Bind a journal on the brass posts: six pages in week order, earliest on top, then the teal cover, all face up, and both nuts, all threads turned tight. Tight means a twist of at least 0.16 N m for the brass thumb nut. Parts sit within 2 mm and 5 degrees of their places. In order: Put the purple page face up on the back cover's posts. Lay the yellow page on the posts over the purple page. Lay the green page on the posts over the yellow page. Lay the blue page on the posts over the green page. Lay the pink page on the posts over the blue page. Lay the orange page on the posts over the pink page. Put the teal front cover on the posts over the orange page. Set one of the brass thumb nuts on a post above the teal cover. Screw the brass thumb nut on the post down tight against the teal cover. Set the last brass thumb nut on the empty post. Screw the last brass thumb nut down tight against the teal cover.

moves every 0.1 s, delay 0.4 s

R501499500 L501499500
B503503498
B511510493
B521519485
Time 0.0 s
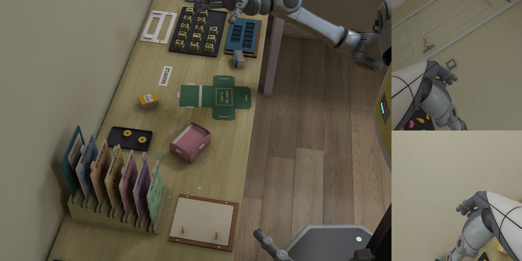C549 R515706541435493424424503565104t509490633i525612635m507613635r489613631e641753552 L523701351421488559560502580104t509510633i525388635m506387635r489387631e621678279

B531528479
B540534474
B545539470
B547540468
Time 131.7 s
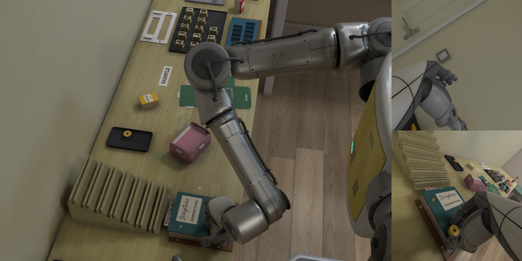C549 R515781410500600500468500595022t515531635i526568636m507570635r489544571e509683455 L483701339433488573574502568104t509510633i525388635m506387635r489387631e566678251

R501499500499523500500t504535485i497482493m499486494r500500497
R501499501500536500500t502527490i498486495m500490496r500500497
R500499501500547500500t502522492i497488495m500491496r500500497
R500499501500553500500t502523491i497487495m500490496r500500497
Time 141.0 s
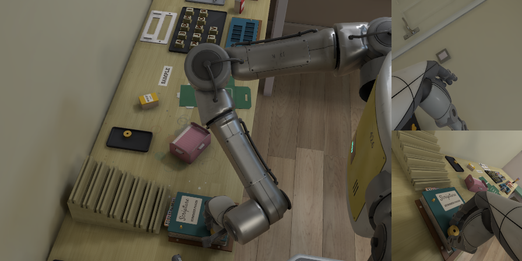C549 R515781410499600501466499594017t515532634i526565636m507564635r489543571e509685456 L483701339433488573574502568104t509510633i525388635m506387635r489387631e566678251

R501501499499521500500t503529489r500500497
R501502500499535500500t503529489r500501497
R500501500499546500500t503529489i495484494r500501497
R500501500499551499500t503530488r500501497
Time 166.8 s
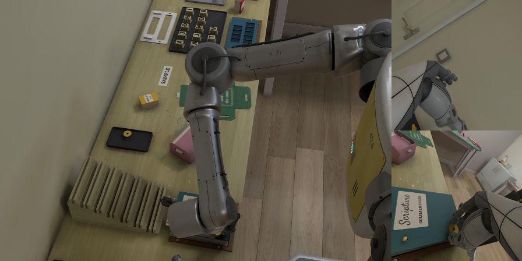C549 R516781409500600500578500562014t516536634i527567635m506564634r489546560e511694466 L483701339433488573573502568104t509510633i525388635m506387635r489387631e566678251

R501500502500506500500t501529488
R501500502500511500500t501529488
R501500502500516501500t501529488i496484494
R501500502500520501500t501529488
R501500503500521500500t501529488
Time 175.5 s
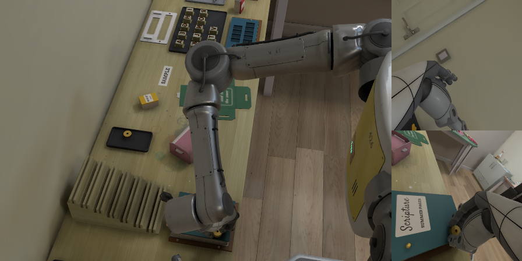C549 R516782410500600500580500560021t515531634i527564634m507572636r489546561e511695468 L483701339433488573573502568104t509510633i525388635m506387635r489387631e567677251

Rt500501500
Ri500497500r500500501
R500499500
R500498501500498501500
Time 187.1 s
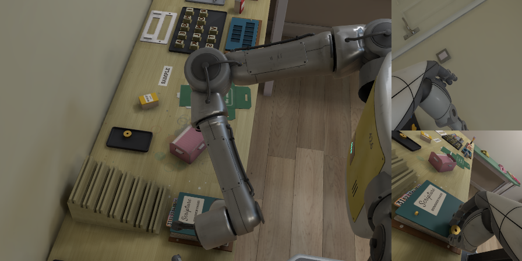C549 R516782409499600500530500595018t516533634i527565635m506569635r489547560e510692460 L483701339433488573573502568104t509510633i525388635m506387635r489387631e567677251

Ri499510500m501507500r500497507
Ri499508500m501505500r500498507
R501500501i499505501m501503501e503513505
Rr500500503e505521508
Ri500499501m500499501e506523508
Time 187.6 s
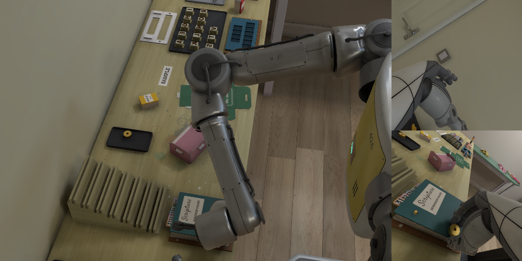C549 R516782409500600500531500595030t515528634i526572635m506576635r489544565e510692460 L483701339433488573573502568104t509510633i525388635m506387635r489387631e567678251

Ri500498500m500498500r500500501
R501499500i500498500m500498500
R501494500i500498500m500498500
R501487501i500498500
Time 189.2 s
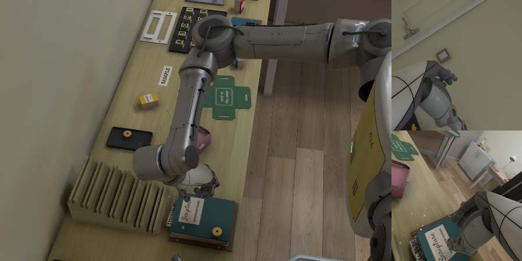C549 R502768429500600500593500538031t515527634i525574635m507574635r489543571e515693490 L483701339433488573574502568104t509510633i525388635m506387635r489387631e567677251

R473501541499554501500e529501541
R473502541499553501500e530499538
R474503541500553501500e531499535
R474504540500553501500e531497532
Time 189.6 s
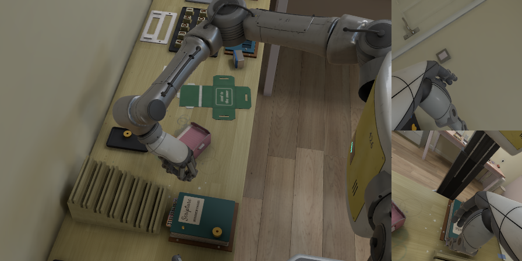C549 R490768446500600500592500461031t515527634i525574635m507574635r489543571e524693511 L483701339433488573574502568104t509510633i525388635m506387635r489387631e567677251

R474505539500553501500e529494528
R474506539500553501500e525492523
R477507536500551501500e522490519
R478506534500548502500e516489514
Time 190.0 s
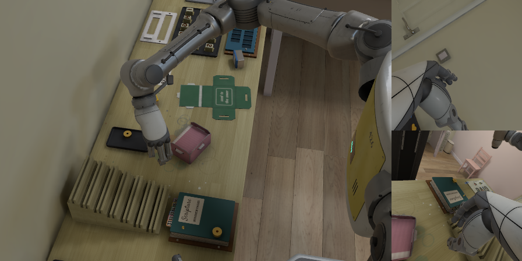C549 R477769466501600500526500404031t515527634i525574635m507574635r489543571e537692527 L483701339433488573574502568104t509510633i525388635m506387635r489387631e567677251

R479506531500545502500e513494510
R481506527500543501500e515519507
R483506524500542501500e518540504
R484506524501542502500e515544499
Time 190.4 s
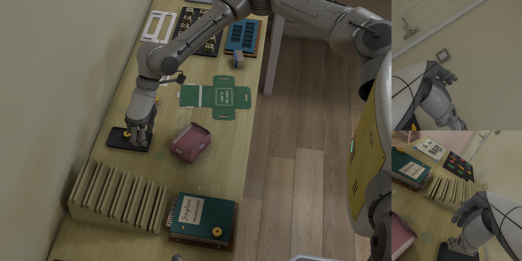C549 R465772482501600500452501412031t515527634i525574635m507574635r489543571e547688538 L483701340433488573574502568104t509510633i525388635m506387635r489387631e567677251

R485505522501539502500e508538494
R488504515501529502500
R493503508501518501500
R497501503502509501500
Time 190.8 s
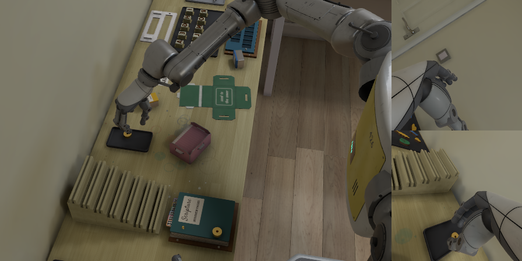C549 R457774495502600499409501459031t515527634i525574635m507574635r489543571e554694541 L483701339433488573574502568104t509510633i525388635m506387635r489387631e567677251

hold
hold
hold
hold
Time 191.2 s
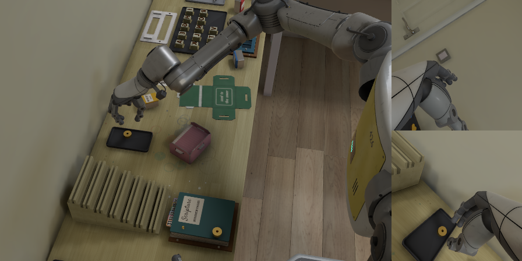C549 R452776501500600499400500496031t515527634i525574635m507574635r489543571e556705539 L483701340433488573574502568104t509510633i525388635m506387635r489387631e567677251

hold
R501499499
hold
R501499499
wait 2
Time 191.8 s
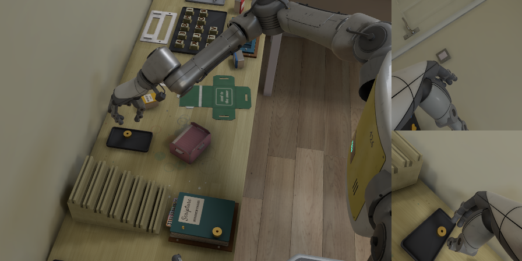C549 R452776501500600500400500497031t515527634i525574635m507574635r489543571e556706539 L483701340433488573573502568104t509510633i525388635m506387635r489387631e567677251

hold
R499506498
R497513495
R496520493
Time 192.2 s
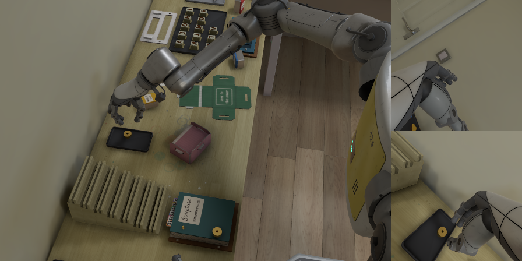C549 R452776500500600500400500497031t515527634i525574635m507574635r489543571e556706539 L483701340433488573573502568104t509510633i525388635m506387635r489387631e567677251

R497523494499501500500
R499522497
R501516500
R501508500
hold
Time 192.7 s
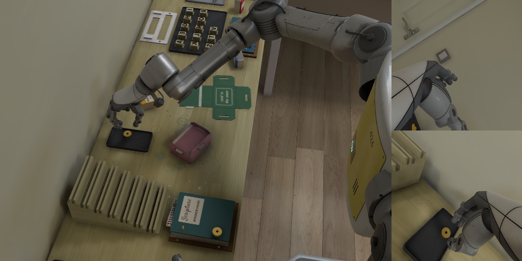C549 R450781499500600500400500497031t515527634i525574635m507574635r489543571e555710536 L483701340433488573573502568104t509510633i525388635m506387635r489387631e567677251

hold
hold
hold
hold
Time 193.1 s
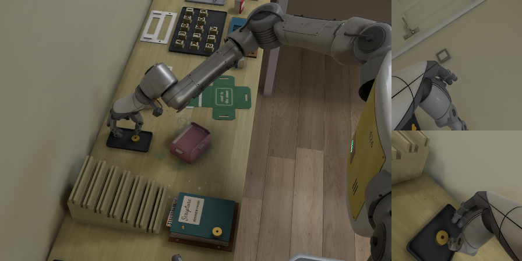C549 R450789498500600499400500498031t515527634i525574635m507574635r489543571e554715534 L483701340433488573573502568104t509510633i525388635m506387635r489387631e567677251

R501499501
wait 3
R501498501
R501497501
R501492500
R502486500
R503479500
R505476499e500484508
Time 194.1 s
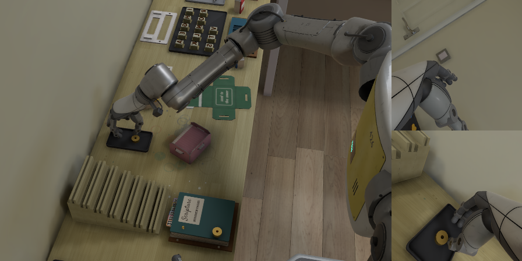C549 R450788498500600499400500498031t515527634i525574635m507574635r489543571e554715534 L483701339433488573573502568104t509510633i525388635m506387635r489387631e567677251

R513479497
R520485495
R520490496
R516494497
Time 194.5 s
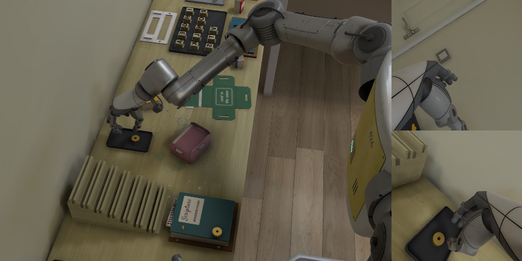C549 R450783498500600499400500498031t515527634i525574635m507574635r489543571e555712535 L483701340433488573574502568104t509510633i525388635m506387635r489387631e567677251

R509497498
hold
hold
R501499500
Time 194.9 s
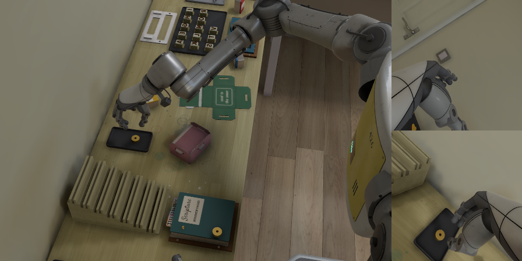C549 R457776496499600499400499498031t515527634i525574635m507574635r489543571e559708540 L483701339433488573574502568104t509510633i525388635m506387635r489387631e567677251

R501500500
R499506498
R497513495501500500500
R496520494
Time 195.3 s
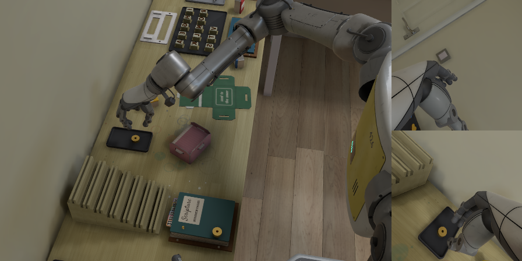C549 R459776496500600499400500498031t515527634i525574635m507574635r489543571e560707541 L483701339433488573573502568104t509510633i525388635m506387635r489387631e567677251

R496524495
R499522497
R501516499
R501508500
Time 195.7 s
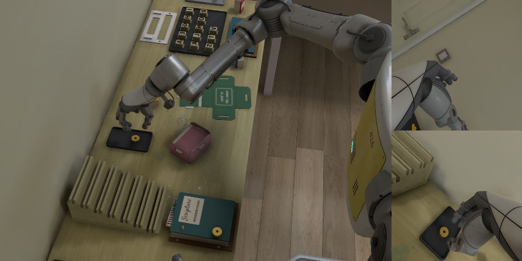C549 R458779495500600500400500498031t515527634i525574635m507574635r489543571e559709539 L483701340433488573573502568104t509510633i525388635m506387635r489387631e567677251

hold
hold
hold
R501500501t500502500i500497500m500496500
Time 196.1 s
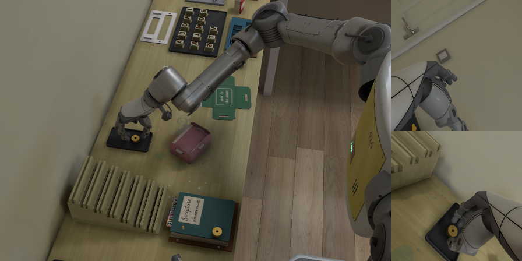C549 R457788493500600500400500498031t515527634i525574635m507574635r489543571e558716536 L483701340433488573574502568104t509510633i525388635m506387635r489387631e567677251

R501501501t501505500i500495500m500495500
Rt501503500m500495500
Rt500503501i500495500m500495500
Rt500503501i500495500
hold
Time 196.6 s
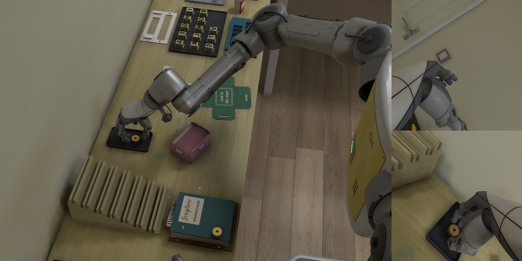C549 R457789494500600500400500498028t515528634i525573635m507572635r489543571e558716536 L483701339433488573573502568104t509510633i525388635m506387635r489387631e567677251

Rt500501500i500499500
R501501500t501513496i499494498m499494498r500500499
R501500500t502522492i499490496m499490495r500500497
R501493500t502521493m499491496
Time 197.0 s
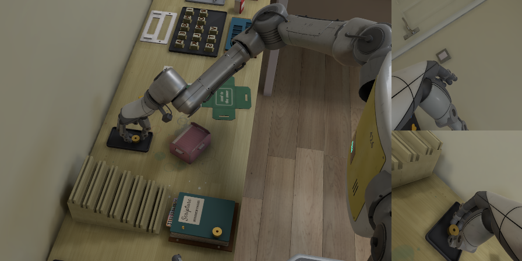C549 R457789494500600500400500498019t515531635i525568636m507566635r489543571e558716535 L483701339433488573574502568104t509510633i525388635m506387635r489387631e567677251

R501484500t501516495i499490497r500500497
R502471496t501513496i498491497m500494498r500500497e496482506
R503462489t501514496r500500497
R504460478t501515495i498490497r500500497
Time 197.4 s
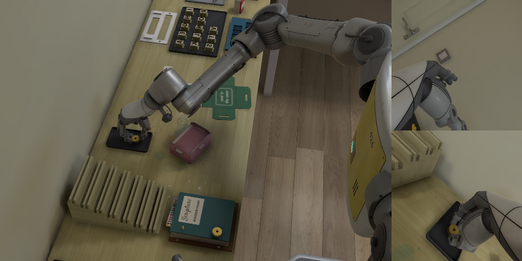C549 R457789493500600500400500498015t516534634i526567635m506564635r489543569e558716535 L483701339433488573573502568104t509510633i525388635m506387635r489387631e567677251

R505463469t501517495m500492497r500501497
R505465464t501519494i499489497r500501497
R505466464500498499500t501519494r500501497
R506468464500494499500t501518495r500501498e483485494
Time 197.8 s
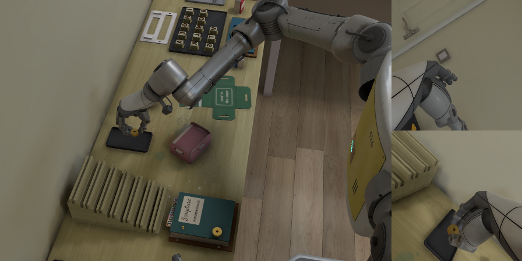C549 R457776490499600500400500498015t516534634i525567635m507564635r489543565e557710538 L483701340433488573573502568104t509510633i525388635m506387635r489387631e567677251

R507470464500488500500t501516495i498490497m499493497e484482495
R509473463500477500500t500514496i498492498m499494498r500502499
R511476462499466499500t500512497i498493498m500495498
R514481462499456499500t500510497i499494498m500496498
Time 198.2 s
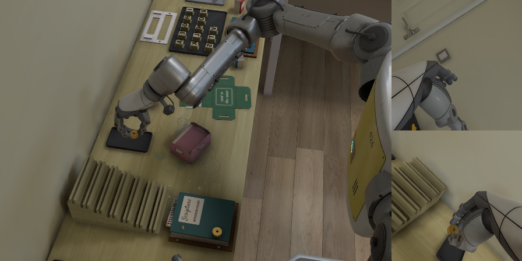C549 R459762475500600500400500496015t516534634i526567635m507564635r489544562e552706536 L483701339433488573573502568104t509510633i525388635m506387635r489387631e567677251

R515485463499450500500t500508498i499494498m500497499
R517490463499448500500t500507498i499495498m500498499
R518495463499447500500t500507498
R519500464499447500500t500508498r500500501
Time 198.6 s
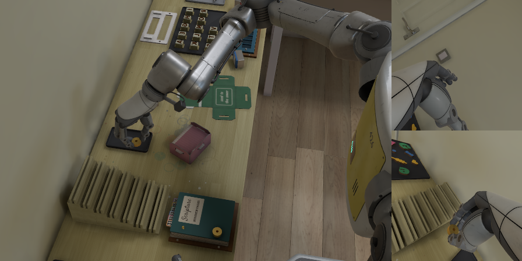C549 R462752461500600501406501466016t516534634i526567636m506564635r489546560e547697535 L483701339433488573573502568104t509510633i525388635m506387635r489387631e567677251

R520504466499447499500t500510497i499494498m500496498
R521509469499447499500t500515496i499492498m500494498
R522512471499447499500t500516495r500500499
R522514474499447499500t500517495i499491497m499493497
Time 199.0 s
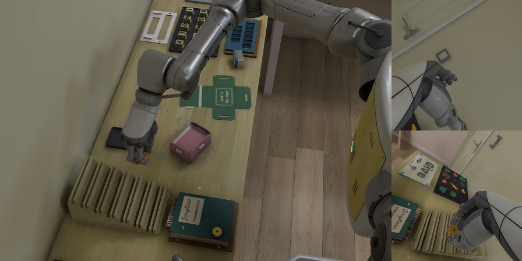C549 R469749445500600502454501411017t516533634i525567635m507564635r489546560e539686531 L483701339433488573573502568104t509510633i525388635m506387635r489387631e567677251

R521516476499448499500t500515495m499494497
R520518478500448499500t500513496e474512446
R520518479500447499500t500513497i499492498m500495498e476509443
R519518481500447500500t500514496e480507445
